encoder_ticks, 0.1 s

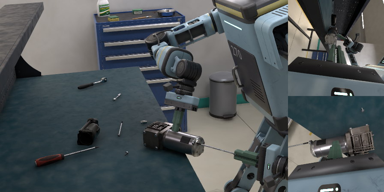R joints 90 10 -98 113 -134 75 62, 373 83 86, 32 30 -90, 71 -70 2, 0. L joints -1 80 -63 116 -133 -60 64, 215 278 61, 70 -72 1, -10 -7 99, 7. Torso joints 467. Base. Camera 655 1385 697, -13 -93 -34, -99 15 -5
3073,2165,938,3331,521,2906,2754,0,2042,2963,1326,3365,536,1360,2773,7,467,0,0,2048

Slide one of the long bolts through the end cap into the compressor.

3066,2163,931,3318,519,2898,2750,0,2045,2962,1328,3367,538,1365,2774,0,467,0,0,2048
